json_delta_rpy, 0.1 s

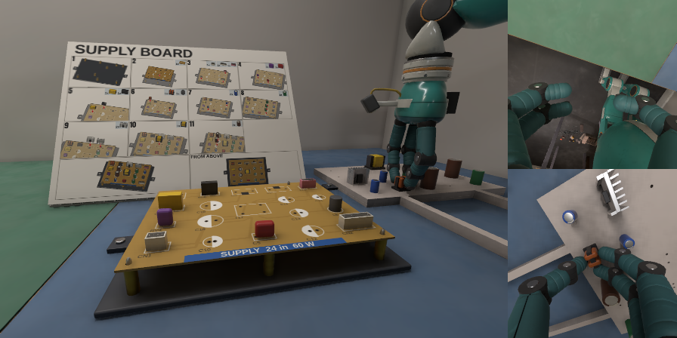R 496 -338 38, 0 0 -100, 92 -39 0, 10, tips 0 -15 146, 12 15 147, -12 8 147. L 272 326 202, 0 1 -100, 28 -96 -1, 43, tips 0 31 130, 12 -29 130, -12 -29 131. Base. Head -11 15. Camera 186 -18 150, 95 -19 -26, -19 -98 0

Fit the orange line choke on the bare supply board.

{"right": {"grip": 0.05, "thumb": {"thumb_x": 0.0, "thumb_y": 1.8, "thumb_z": -0.8}, "index": {"index_x": 0.0, "index_y": -2.6, "index_z": 0.0}}}
